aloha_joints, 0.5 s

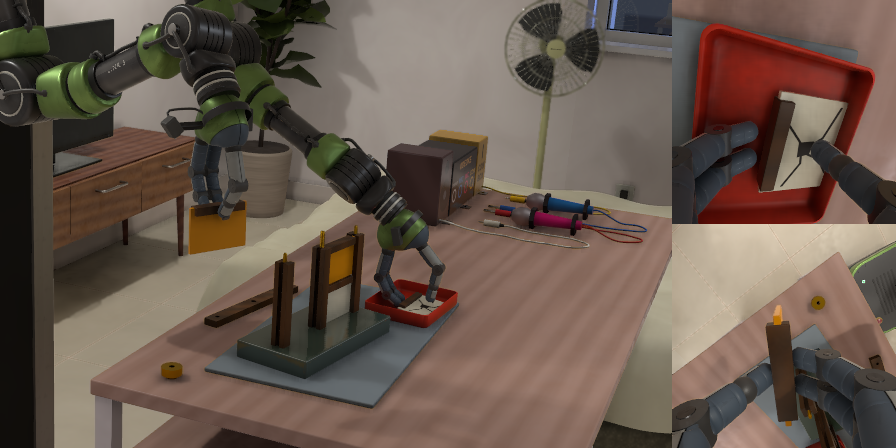R joints 3 15 102 -13 -79 -162, 606 -277 283, 0 0 -100, -92 40 0, 11, tips 0 -15 145, 12 13 146, -12 13 146. L joints -4 26 39 -48 -16 -124, 698 203 35, 25 4 -97, 95 17 26, 41, tips 0 30 146, 12 -28 146, -12 -29 146. Torso joints 843. Base. Camera 1440 -1504 700, -45 85 -28, 87 48 6
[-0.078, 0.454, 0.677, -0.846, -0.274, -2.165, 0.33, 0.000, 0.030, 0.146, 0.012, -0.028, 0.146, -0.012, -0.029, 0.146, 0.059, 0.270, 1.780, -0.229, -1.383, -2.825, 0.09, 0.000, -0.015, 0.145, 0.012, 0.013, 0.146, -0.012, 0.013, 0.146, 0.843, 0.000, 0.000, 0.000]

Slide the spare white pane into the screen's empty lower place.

[-0.081, 0.351, 0.956, -0.534, -0.413, -2.493, 0.33, 0.000, 0.029, 0.146, 0.012, -0.028, 0.146, -0.012, -0.029, 0.146, 0.059, 0.269, 1.781, -0.229, -1.383, -2.826, 0.00, 0.000, -0.005, 0.141, 0.012, 0.004, 0.142, -0.012, 0.005, 0.142, 0.843, 0.000, 0.000, 0.000]
